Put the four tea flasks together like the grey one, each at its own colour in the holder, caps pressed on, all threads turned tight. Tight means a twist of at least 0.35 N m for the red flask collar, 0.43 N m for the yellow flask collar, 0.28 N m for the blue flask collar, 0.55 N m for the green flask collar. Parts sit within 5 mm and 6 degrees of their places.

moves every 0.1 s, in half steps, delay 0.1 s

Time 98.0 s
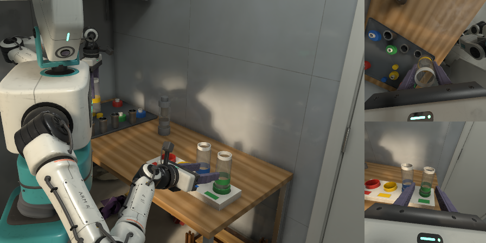C522 R527642493565531569573500431068e472622372 L410624618499600501491501400051e341570588

L588502431
L587504430
L587506430e574514566
L585504429e594526570
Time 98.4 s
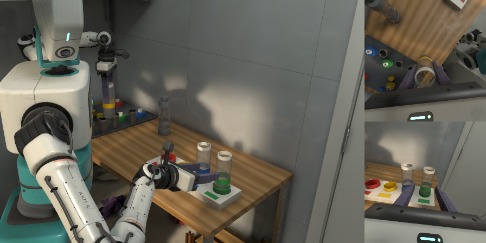C522 R527642493565531569573500431068e472622372 L428625603499600501491501400051e353569600

L585504429
L585502429
L585502429
L585500429
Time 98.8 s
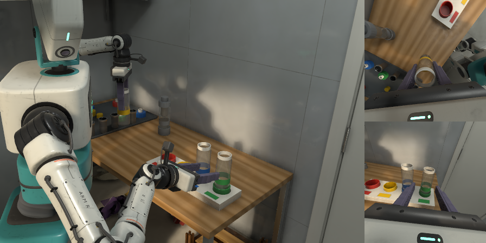C522 R527642493565531569573500431068e472621372 L447626587500600501491501400051e377576615

L586500428
L586500428e652538495
L584498427e631502483
L584496427e614480477
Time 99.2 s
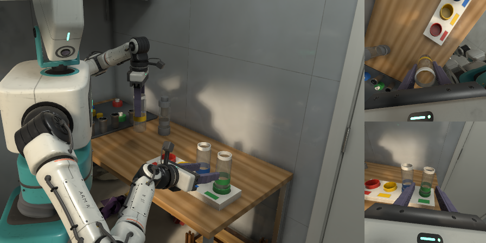C522 R527642493565531569573500431068e472621372 L465626572499600500491500400051e412589618

L586498428e604470469
Re499500502 L586500428e594460464
L585502429e583452458
L587504430e577452453
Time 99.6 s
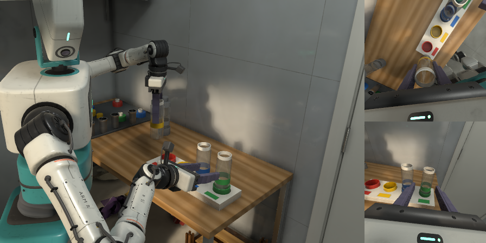C522 R527642493565531569573500431068e472622372 L484625556499600501491501400051e436583611

L586508432e577468444
L583516437e571490443
L575526444
L556536459
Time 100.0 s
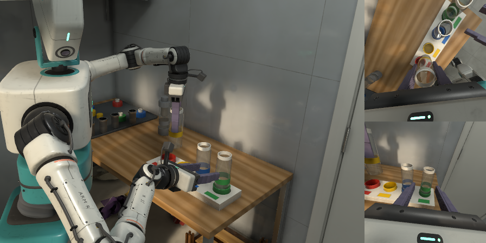C522 R527642493565531569573500431068e472622372 L502628542499600501491501400051e453576599

L537542472
L521538486
L507530495
L501516498
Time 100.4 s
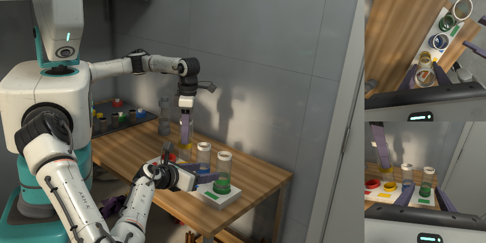C522 R527642493565531569573500431068e472622372 L509636536500600500491500400051e460579592

L500504500
hold
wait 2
L500512500
L500524500
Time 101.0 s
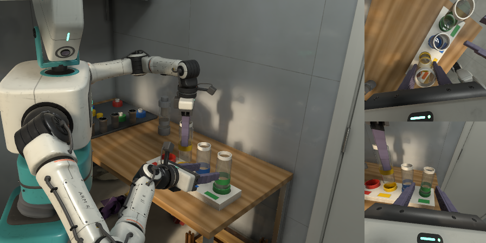C522 R527642493565531569573500431068e472622372 L509638536500600500491500400051e460580592

L500528500
L500524500
L500522500
L500524500
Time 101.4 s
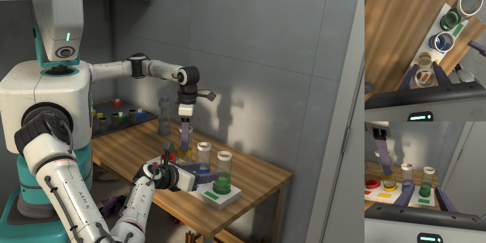C522 R527642493565531569573500431068e472622372 L509643536500600500491500400051e460583593

L500528500
L500530500
L500526500
L500518500
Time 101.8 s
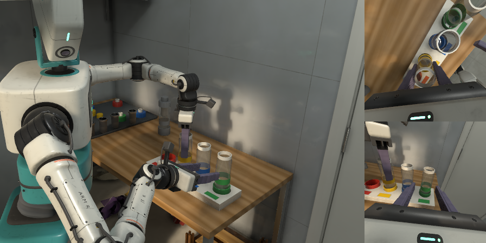C522 R527642493565531569573500431068e472622372 L509650536500600500491500400051e460586593

L500510500
hold
hold
L500502500500500500515
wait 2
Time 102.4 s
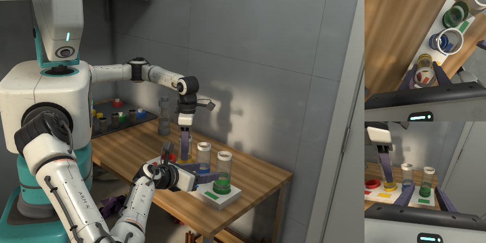C522 R527642493565531569573500431068e472622372 L509651536500600500491500400051e460587593

L500500500
hold
hold
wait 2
L483484502
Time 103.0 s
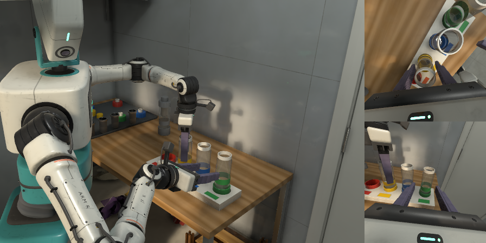C522 R527642493565531569573500431068e472622372 L509652536500600500491500400066e460587593

L461466504
L433464512
L411470523
L402478536
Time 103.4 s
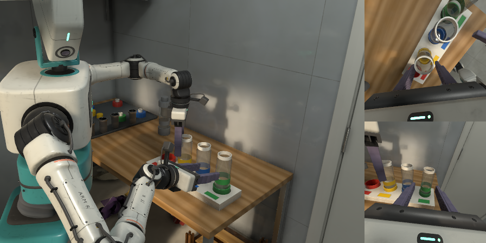C522 R527642493565531569573500431068e472622372 L501646537501600500491500400066e456585597

L402482543
L407482552
L408482558e402490552
L412484564e392488547
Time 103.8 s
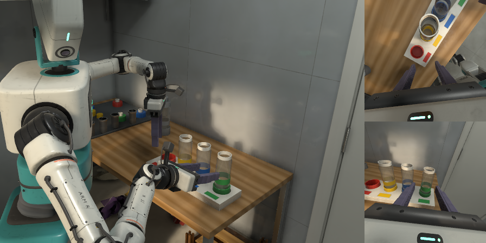C522 R527642493565531569573500431068e472622372 L480642547501600500491500400066e439583610

L416484569
L419484572
L421482576
L425482578
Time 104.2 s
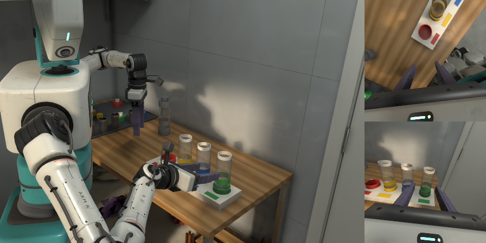C522 R527642493565531569573500431068e471621372 L462638561501600500491500400066e413582618

L428482580
L429480582
L431480583
L433482584e389512462
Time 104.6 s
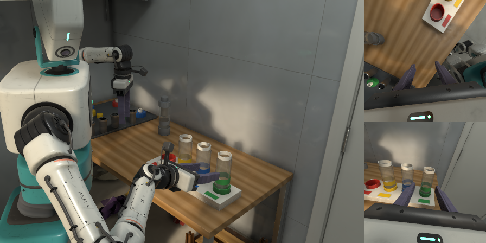C522 R527642493565531569573500431068e471621372 L446634579501600500491500400066e382582617

L435482585e404510456
Re499500502 L436482586e413492451
L436480586e422470447
L436480586e433454447
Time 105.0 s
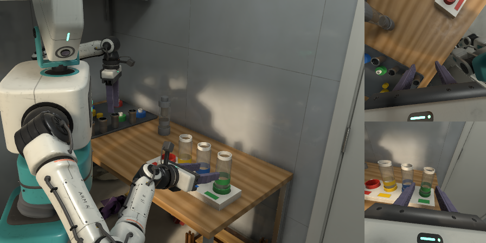C522 R527642493565531569573500431068e471622372 L432630597501600499491499400066e359583607

L438480587e444446448
L437482589e461450454
L438482587e474472468
L436482586e479470471
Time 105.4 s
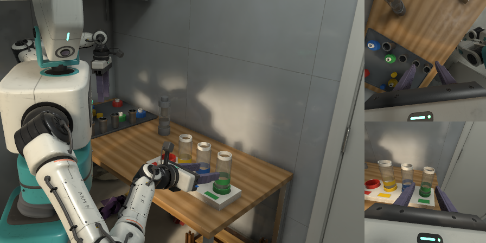C522 R527642493565531569573500431068e471622372 L417626616500600499491499400066e347572595

L435484585e488474480
L433484584
L431486583
L430490581
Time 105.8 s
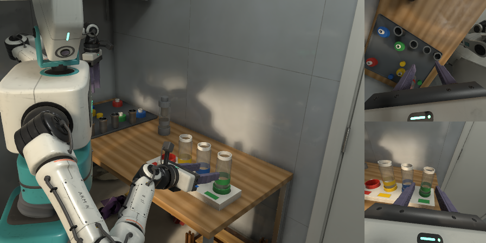C522 R527642493565531569573500431068e471622372 L403621635500600500491500400066e344568591

L428492580
L424496575
L422502570e510506512
L423510561e508510511
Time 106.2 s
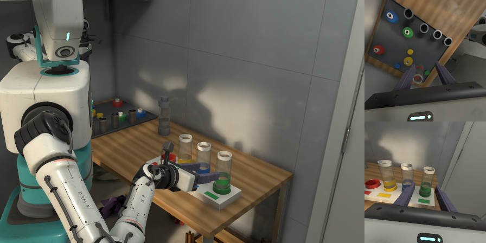C522 R527642493565531569573500431068e471622372 L387619652501600499491500400066e345567592

L430520551
L445532536
L462538521
L479536509
